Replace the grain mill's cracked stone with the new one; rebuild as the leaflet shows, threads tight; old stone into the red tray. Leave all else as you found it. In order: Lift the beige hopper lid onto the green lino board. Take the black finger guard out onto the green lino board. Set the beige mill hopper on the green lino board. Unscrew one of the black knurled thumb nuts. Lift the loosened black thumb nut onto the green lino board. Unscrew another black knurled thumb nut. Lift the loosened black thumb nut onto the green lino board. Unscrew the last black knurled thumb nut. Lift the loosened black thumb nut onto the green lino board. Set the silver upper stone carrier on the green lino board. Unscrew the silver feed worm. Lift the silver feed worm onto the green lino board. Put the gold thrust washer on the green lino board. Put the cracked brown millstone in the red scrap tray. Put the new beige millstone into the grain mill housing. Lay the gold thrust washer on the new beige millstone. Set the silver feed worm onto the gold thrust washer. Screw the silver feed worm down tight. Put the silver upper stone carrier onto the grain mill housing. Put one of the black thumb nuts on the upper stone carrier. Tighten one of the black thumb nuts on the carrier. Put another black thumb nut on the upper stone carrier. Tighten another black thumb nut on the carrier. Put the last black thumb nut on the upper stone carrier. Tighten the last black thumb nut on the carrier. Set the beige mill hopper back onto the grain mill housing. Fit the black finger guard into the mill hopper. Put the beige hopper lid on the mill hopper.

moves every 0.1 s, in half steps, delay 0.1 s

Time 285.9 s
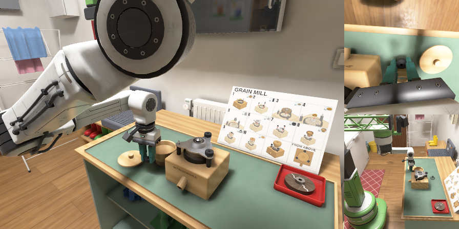C522 R474604404500600500403499525026e413546341

R546432491500396500500e559546558
R553436490500394500500e566546565
R557440490500396500500e577548570
R559448488500402500500e567526580
R559454488500406500500e546490591
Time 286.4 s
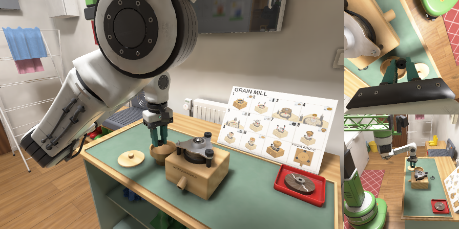C522 R488587402500600500423500436026e425556350

R560464490500420500500e536474595
R564476489500438497500e543476590
R548492491500462497500e538484567
R521508494e524488542
R502514499500496500500e512488529
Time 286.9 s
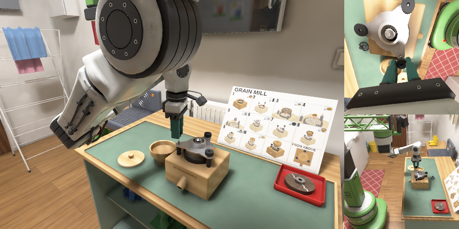C522 R502580399500600500468500405026e429551363

R497510500e510488527
Re513490528
R498502497
hold
hold
